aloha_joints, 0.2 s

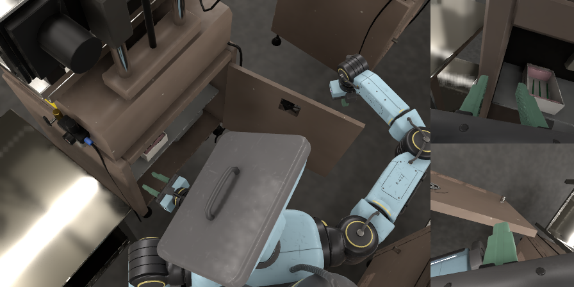R joints 86 53 -92 78 -101 90 -154, 518 -420 714, -1 -19 -98, -1 -98 19, 0. L joints -12 10 -34 114 -69 -89 81, 349 258 594, 60 73 -32, 78 -63 1, 42. Torso joints 66. Camera -146 138 1995, 40 -7 -91, -12 -99 3
[-0.203, 0.169, -0.590, 1.986, -1.210, -1.553, 1.410, 0.38, 1.497, 0.922, -1.599, 1.354, -1.767, 1.563, -2.689, 0.00, 0.066]

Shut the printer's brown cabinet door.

[-0.267, 0.218, -0.592, 2.153, -1.272, -1.619, 1.338, 0.38, 1.448, 0.938, -1.620, 1.269, -1.807, 1.478, -2.768, 0.00, 0.067]
